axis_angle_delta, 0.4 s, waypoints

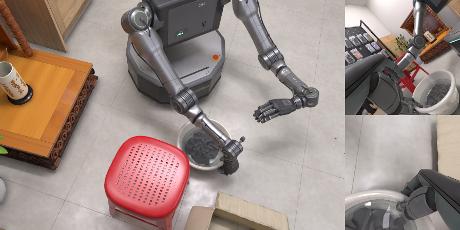R 691 -66 88, -55 -12 -83, 80 20 -56, 0, tips 18 48 147, 25 62 148, 6 65 149, -15 61 144, -32 62 130. L 630 153 308, -2 -64 -77, 23 74 -63, 62, tips 18 -15 148, 25 -96 149, 5 -96 149, -15 -96 145, -33 -98 130. Camera 1067 -604 1685, -41 23 -88, 45 89 3

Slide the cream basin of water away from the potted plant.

right position: 0.1 0.2 0.2; rotation: -0.24 0.72 -0.65 0.5; thumb: 0.7 4.0 -2.1; index: -0.1 -1.4 -0.7; middle: -0.1 -1.4 -0.6; ring: 0.0 -0.3 -0.1; little: 0.0 0.0 0.0
left position: 0.0 0.0 0.0; rotation: 0.98 -0.10 0.14 0.1; gripper: 6.3; thumb: 0.0 0.0 0.0; index: 0.0 -0.1 0.0; ring: 0.0 0.0 0.0
